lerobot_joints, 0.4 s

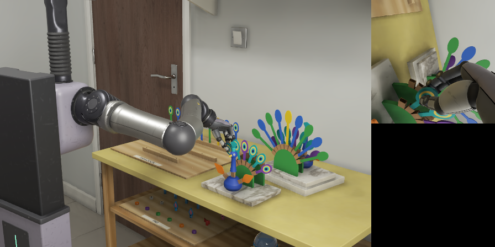R joints 148 99 32 130 -142 -80 36, 425 -379 130, -1 -46 -89, 99 -13 6, 1, tips 13 33 105, 20 47 106, 6 47 105, -9 36 46. Torso joints 731. Base. Camera -918 -1205 660, 77 58 -27, 60 -80 -1
{"j1.pos": 147.7, "j2.pos": 99.3, "j3.pos": 32.3, "j4.pos": 130.1, "j5.pos": -141.9, "j6.pos": -80.4, "j7.pos": 35.9, "grip.pos": 2, "thumb_x.pos": 12.6, "thumb_y.pos": 33.1, "thumb_z.pos": 104.7, "index_x.pos": 19.9, "index_y.pos": 46.9, "index_z.pos": 105.6, "middle_x.pos": 5.9, "middle_y.pos": 47.2, "middle_z.pos": 105.3, "ring_x.pos": -8.9, "ring_y.pos": 36.2, "ring_z.pos": 46.3, "t1.pos": 731.4, "forward.pos": 0.0, "left.pos": 0.0, "turn_left.pos": 0.0}

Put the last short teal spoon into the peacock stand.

{"j1.pos": 149.8, "j2.pos": 92.2, "j3.pos": 32.6, "j4.pos": 131.7, "j5.pos": -136.6, "j6.pos": -82.9, "j7.pos": 41.4, "grip.pos": 18, "thumb_x.pos": 12.6, "thumb_y.pos": 26.1, "thumb_z.pos": 104.7, "index_x.pos": 20.0, "index_y.pos": 52.9, "index_z.pos": 105.3, "middle_x.pos": 5.9, "middle_y.pos": 53.2, "middle_z.pos": 105.3, "ring_x.pos": -8.9, "ring_y.pos": 35.9, "ring_z.pos": 51.7, "t1.pos": 731.4, "forward.pos": -0.1, "left.pos": 0.0, "turn_left.pos": 0.0}
